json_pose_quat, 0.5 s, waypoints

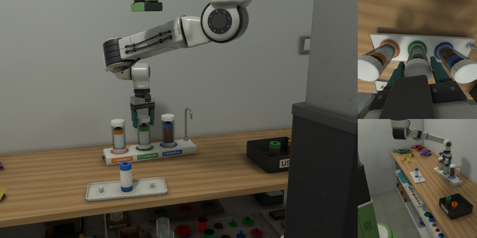R 881 31 152, 0 0 -100, 6 -100 0, 67. Base. Camera -515 594 613, 85 -45 -28, -47 -88 -2
{"arm": {"position": [0.881, 0.031, 0.152], "rotation": [0.000, 1.000, 0.028, 0.002], "gripper": 0.067}, "base": [0.000, 0.000, 0.000]}

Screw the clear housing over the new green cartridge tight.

{"arm": {"position": [0.880, 0.030, 0.152], "rotation": [0.000, 0.837, 0.547, 0.001]}}
